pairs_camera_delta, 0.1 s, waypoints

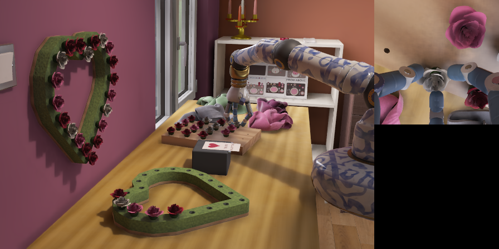R 194 -9 1817, -1 93 35, -90 -17 41, 32, tips 0 -25 146, 20 11 145, -20 12 146. Base. Camera 529, 1 -96 -27

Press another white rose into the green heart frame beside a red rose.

position x=+0 y=-2 z=+0 rotation rx=+0.3 ry=-0.6 rz=+0.2 grip=-16 thumb thumb_x=+0 thumb_y=+5 thumb_z=-1 index index_x=-5 index_y=-2 index_z=-1 middle middle_x=+5 middle_y=-3 middle_z=-1 | base forward=+0 left=+0 turn_left=+0.0
